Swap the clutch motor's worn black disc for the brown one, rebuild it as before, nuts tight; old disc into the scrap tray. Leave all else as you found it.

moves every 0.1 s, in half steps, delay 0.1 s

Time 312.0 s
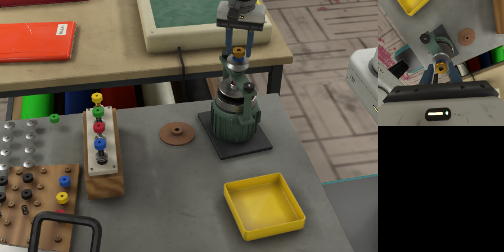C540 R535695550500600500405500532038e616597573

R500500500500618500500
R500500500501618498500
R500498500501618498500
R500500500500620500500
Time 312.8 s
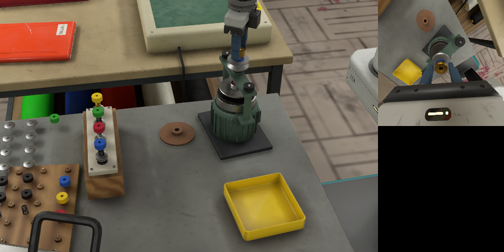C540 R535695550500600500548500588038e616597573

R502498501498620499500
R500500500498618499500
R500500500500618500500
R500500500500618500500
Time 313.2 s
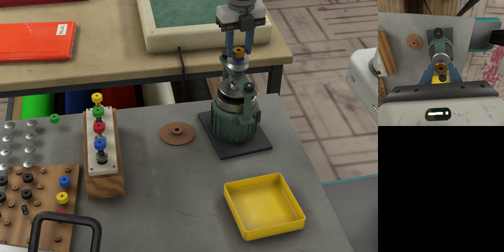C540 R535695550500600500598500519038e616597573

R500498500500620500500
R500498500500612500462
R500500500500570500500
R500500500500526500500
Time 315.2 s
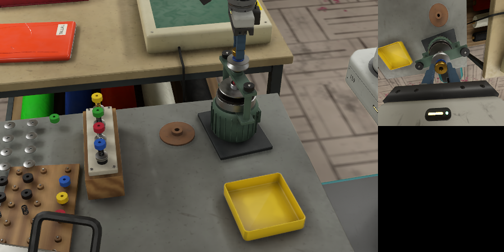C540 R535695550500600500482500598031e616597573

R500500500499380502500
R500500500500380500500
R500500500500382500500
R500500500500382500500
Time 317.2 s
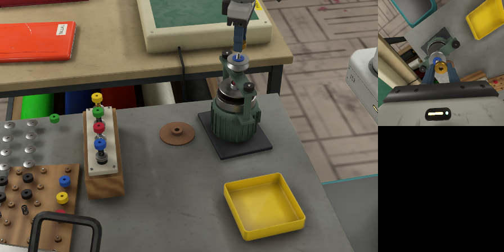C540 R535687545500600500472500404031e618596572

R498534386500534500500
R498566395498536499500
R497594418498536499500
R496612437497536501500
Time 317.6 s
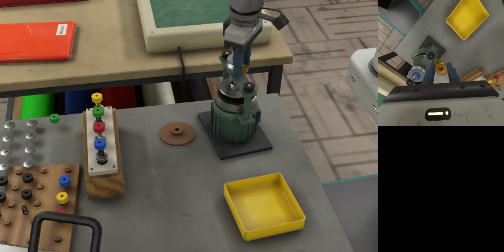C540 R534693522500600501450501413031e612601562

R498622456499536502500
R499626468500536500500
R500628478500536500500
R499630484500536500500
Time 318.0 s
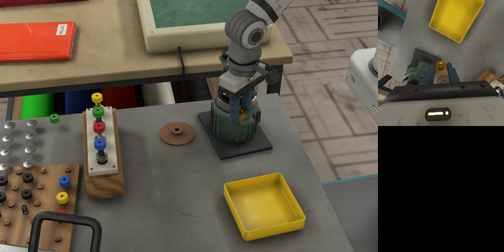C540 R534718512500600500429500430031e601610552

R500628491499532502500
R500624496499526502500
R501604498500516500500
R500582500500508500500
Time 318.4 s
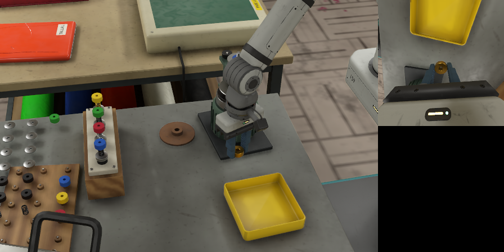C540 R534745509500600500414500448031e591622544

R500552500
R500530500
R500510500
hold
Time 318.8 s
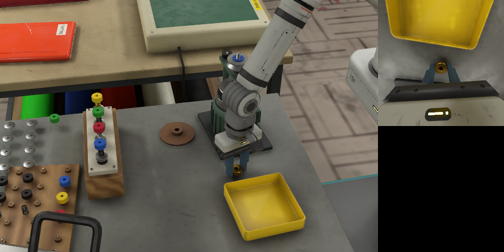C540 R534758509500600500413500451031e586629541

hold
R500500500500500500510
R500498500500500500513
hold
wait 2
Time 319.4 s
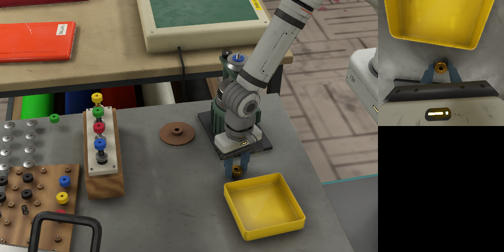C540 R534758509500600500413500451040e586629541

R502498501
R502486501
R500470500
R499440502500506500500
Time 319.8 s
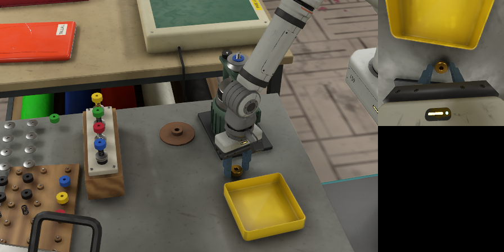C540 R534757509500600500413500451044e586628541

R501412503500514500524
R503388508500528500500
R503378513500544500500
R502376519500554500500
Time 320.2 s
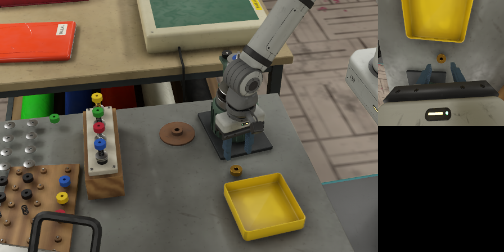C540 R534740510500600500408500461053e593619546

R501378525500556500500
R501382537501558498500
R502386548499558497500
R501394564500558500500
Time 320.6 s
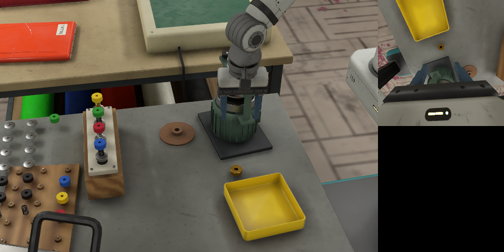C540 R534714515499600500400499501068e604607555

R503404578500558500500
R504420592501558498500
R502436602501558498500
R501460599501552498500
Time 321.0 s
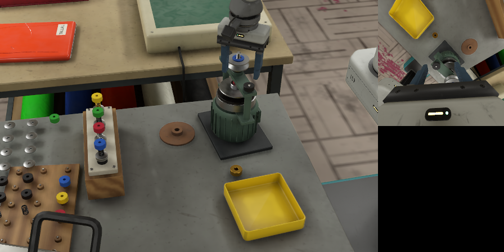C540 R534694531500600499410500543068e614599566

R503482587500544500500
R502504557500528500500
R501516528502514501500
R500514509
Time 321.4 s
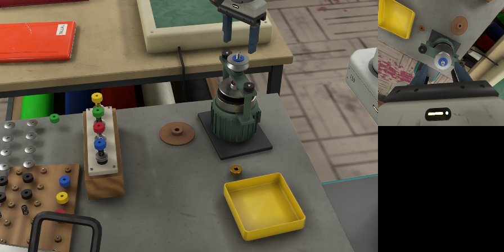C540 R535689549500600499428500569068e619596574

hold
R500500500500500500500
hold
hold
hold
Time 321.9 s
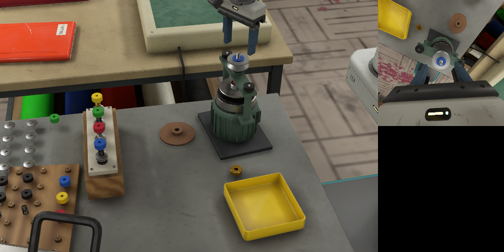C540 R535691550500600500430500571068e618596574

R500510500
R500524500
R500544500
R499554502
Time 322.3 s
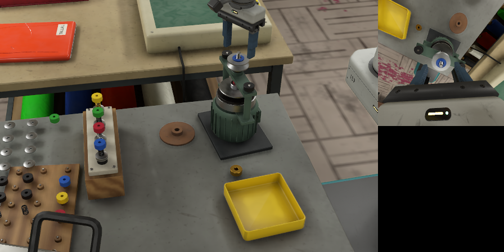C540 R535694550499600500430500571068e617596573

R500546500
R500530500
R500514500
hold
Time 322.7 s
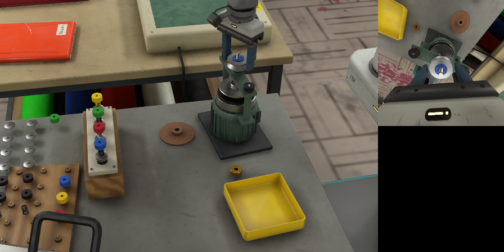C540 R535703550500600500430500571068e614598572

R500500500
R502500501500500500460
R500500500500500500460
R500500500500500500460
R500498500500500500460
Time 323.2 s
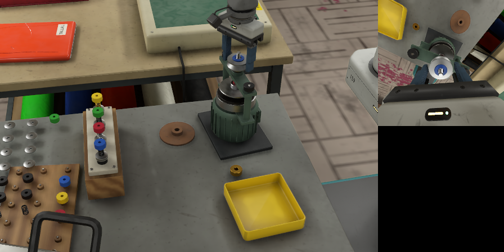C540 R535703550500600500430500571062e613598572

R500498500500500500460
R500498500500500500490
R500500500500500500490
R500500500500500500490
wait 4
R500492500
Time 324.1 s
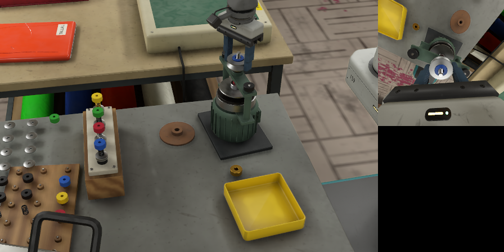C540 R535703550500600500430500571055e613598572

R500482500
R502464501
R502452501
R500448500
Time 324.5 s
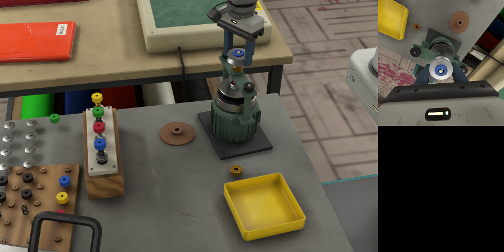C540 R535698550500600500430500571055e615598573

R502452496
R509458487500496500500
R519466476500494500500
R531474457500490500500
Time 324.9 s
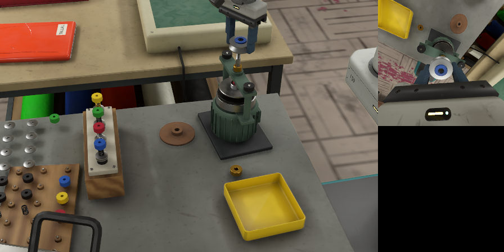C540 R536688548499600500428500570055e619596573

R543484443501486498500
R547496434500480500500
R550510433500478500500
R545528438498478499500
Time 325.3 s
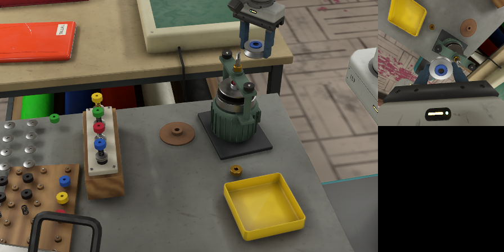C540 R545686536499600500421499561055e624594571

R543542443498478499500
R537556449500478500500
R531566457500478500500
R525574465498478499500
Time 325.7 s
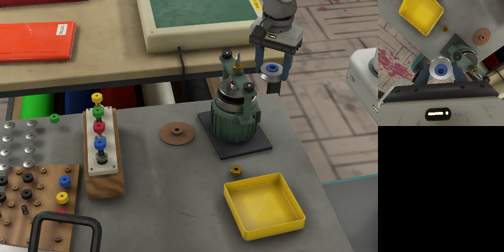C540 R553696524499600501412499547055e625595567

R519578472498478499500
R517580480500478500500
R514582482500476500500
R509582487500476500500
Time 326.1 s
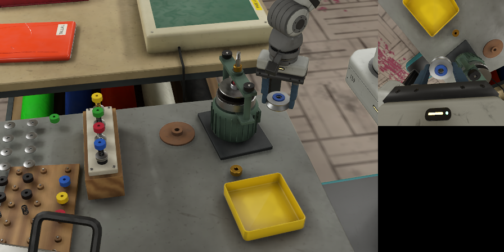C540 R557713519500600500405500532055e620598561

R508584488500478500500
R506584492499478502500
R505584494499478502500
R505584496500480500500
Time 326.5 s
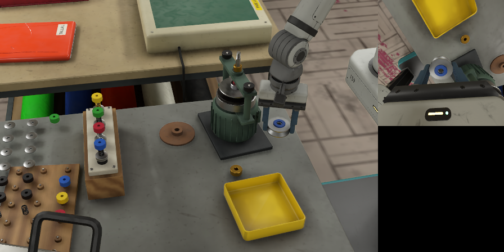C540 R559732517500600500401500515055e612603554

R504584497500484500500
R501580498500488500500
R501572498500492500500
R501560498
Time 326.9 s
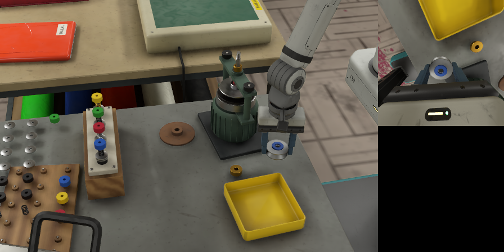C540 R560750516500600500400500504055e602612546

R500546500
R499530502
R500516500
R500506500
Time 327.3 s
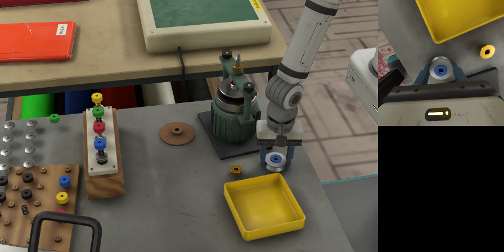C540 R560759516500600500400500503055e596618542

R502502501
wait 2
R500500500500500500510
R500500500500500500513
R500498500
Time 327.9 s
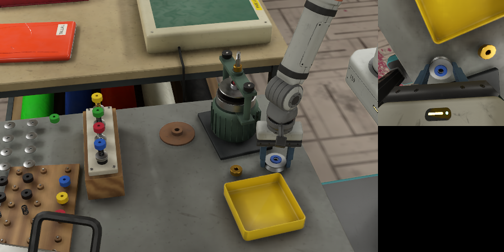C540 R560759516500600500400500503055e596618542

hold
hold
R502498501
R502486501
